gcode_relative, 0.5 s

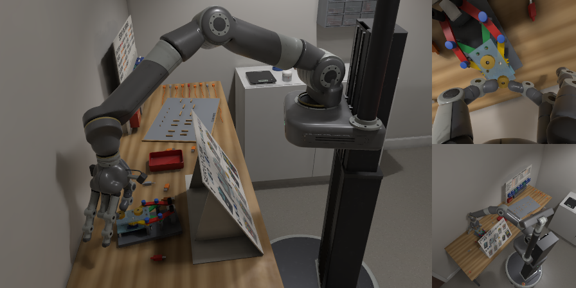R 629 401 938, 1 3 -100, 19 98 3, 17, tips 0 -23 158, 30 110 168, 0 18 160, -30 108 169. Base. Camera 222 1142 1611, 14 -86 -50, -99 -14 -4

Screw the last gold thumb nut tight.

G91 G1 X0.5 Y-0.1 Z0.0 A-0.1 B0.1 C-8.3 S23.8
M100 (thumb) 0.0 -10.4 3.1
M100 (index) 0.0 6.1 -4.3
M100 (middle) 0.0 14.3 5.1
M100 (ring) 0.0 6.8 -4.0
